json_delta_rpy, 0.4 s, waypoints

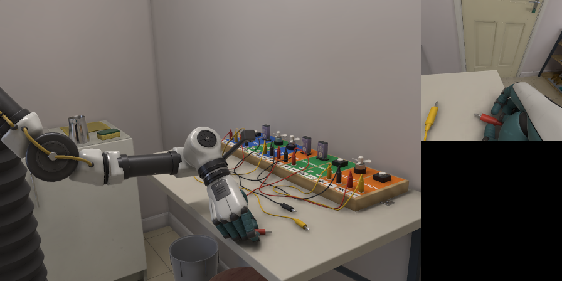R 482 -564 858, 39 -30 -87, -60 -80 0, 7, tips 17 31 106, 18 63 108, 7 43 74, -10 40 66, -22 39 60. Base. Camera 24 -1074 1261, 55 79 -28, 81 -58 -5

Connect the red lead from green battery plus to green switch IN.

{"arm": {"position": {"x": -0.8, "y": -0.1, "z": -2.1}, "rotation": {"roll": 0.1, "pitch": 0.4, "yaw": 0.7}, "grip": 0.00, "thumb": {"thumb_x": 0.0, "thumb_y": 5.0, "thumb_z": 0.0}, "index": {"index_x": 0.8, "index_y": -8.6, "index_z": 0.1}, "middle": {"middle_x": 0.0, "middle_y": 0.0, "middle_z": -0.6}, "ring": {"ring_x": 0.1, "ring_y": 0.1, "ring_z": -0.2}, "little": {"little_x": 0.2, "little_y": 0.0, "little_z": -1.4}}, "base": {"forward": -0.1, "left": 0.0, "turn_left": 0.0}}
